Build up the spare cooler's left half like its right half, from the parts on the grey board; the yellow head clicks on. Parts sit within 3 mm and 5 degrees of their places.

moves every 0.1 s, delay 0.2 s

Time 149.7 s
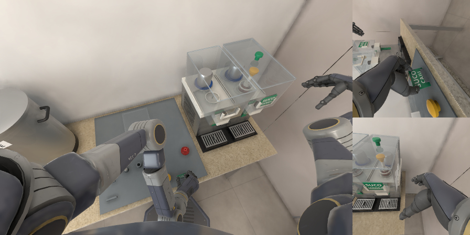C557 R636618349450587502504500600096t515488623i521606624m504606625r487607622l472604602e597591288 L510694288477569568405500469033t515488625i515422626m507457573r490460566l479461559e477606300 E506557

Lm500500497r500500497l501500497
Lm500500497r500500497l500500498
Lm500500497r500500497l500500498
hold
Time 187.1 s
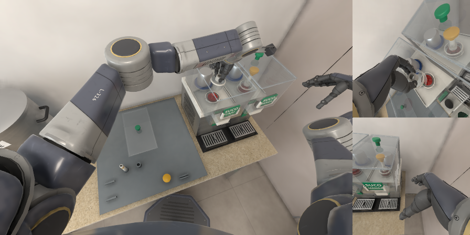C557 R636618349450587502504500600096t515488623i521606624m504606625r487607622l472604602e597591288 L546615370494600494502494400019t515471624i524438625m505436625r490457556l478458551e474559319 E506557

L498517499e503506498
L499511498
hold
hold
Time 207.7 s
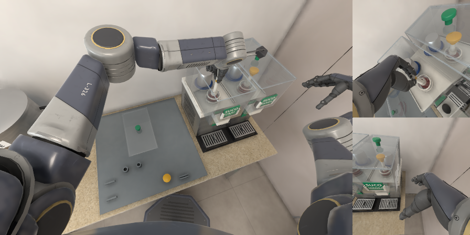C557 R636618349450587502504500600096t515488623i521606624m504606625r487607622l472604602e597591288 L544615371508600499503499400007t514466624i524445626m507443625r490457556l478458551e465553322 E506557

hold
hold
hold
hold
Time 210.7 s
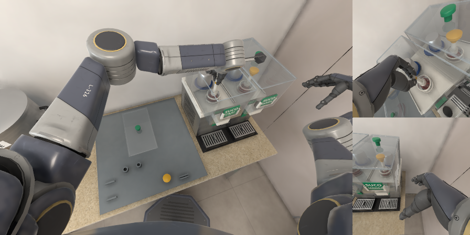C557 R636618349450587502504500600096t515488623i521606624m504606625r487607622l472604602e597591288 L544618370507600503503503400007t515466624i524445626m507443625r490457556l478458551e464555322 E506557

L498504499
hold
L498500499
hold
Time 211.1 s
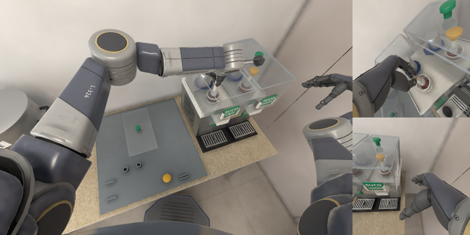C557 R636618349450587502504500600096t515488623i521606624m504606625r487607622l472604602e597591288 L544620370507600503503503400007t515466624i524445626m507443625r490457556l478458551e465556322 E506557

hold
Lt502492498i499506498m500503499
Lt499500500i500501500m500501500
Lt500501500i500498500m500498500
Lt500502500i499497500m500497500
Lt500503500i500496500m500496500
Lt500508500i500489500m500491500r500501502l500501501
Lt500509500i500487500m500489500r500502506l501503503
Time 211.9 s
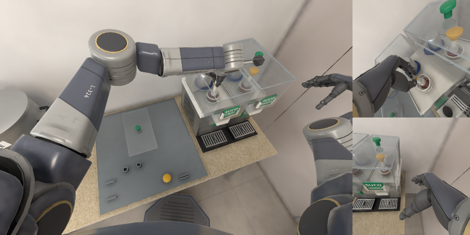C557 R636618349450587502504500600096t515488623i521606624m504606625r487607622l472604602e597591288 L544620370507600503503503400011t515469624i524443626m507441625r490457556l478458551e465556322 E506557

Lt500505500i500491500r500502506l500501504
Lr500502504l500501503
Lr500500504l501500505
hold
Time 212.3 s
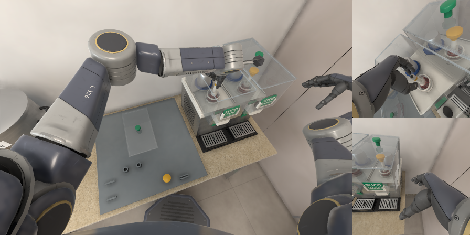C557 R636618349450587502504500600096t515488623i521606624m504606625r487607622l472604602e597591288 L544620370507600503503503400031t515477624i524430626m507431625r490459561l478460553e465556322 E506557

Lr500499503l501500504
Lr500500502l500500502
hold
hold
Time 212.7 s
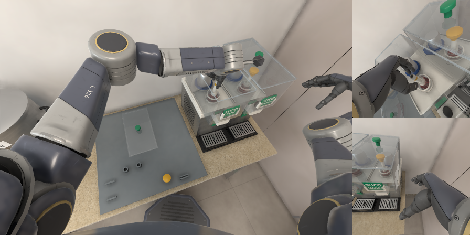C557 R636618349450587502504500600096t515488623i521606624m504606625r487607622l472604602e597591288 L544620370507600503503503400032t515477624i524430626m507429625r490459565l479461558e465556322 E506557

hold
L499497499
L499495499
L499492498
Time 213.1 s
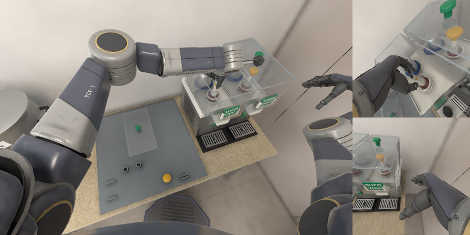C557 R636618349450587502504500600096t515488623i521606624m504606625r487607622l472604602e597591288 L544620370507600503503503400032t515477624i524430626m507429625r490460566l479461559e465556322 E506557

L498486498
L497479497500501500500
L496473495500503500500
L492469489500507500500e486483501
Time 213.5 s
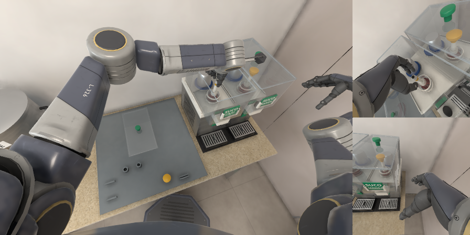C557 R636618349450587502504500600096t515488623i521606624m504606625r487607622l472604602e597591288 L544617370507600503503503400032t515477624i524430626m507429625r490460566l479461559e465554322 E506557

L486466480500512500500e474478501
L478468471500515501500e463478500
L473474463499517501500e458484499
L470483457499518501500t500508500i500492500m500493500e455489497
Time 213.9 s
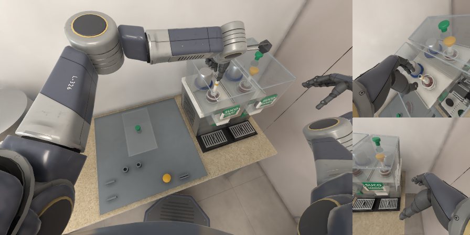C557 R636618349450587502504500600096t515488623i521606624m504606625r487607622l472604602e597591288 L541603366507600503492503400032t515477624i524430626m507429625r490460566l479461559e457546322 E506557

L468493454499519501500t500514500i500486500m500486500e453493494
L469503454499519501500e455498492
L470513455499519501500e457506492
L470521457499519501500e460511491
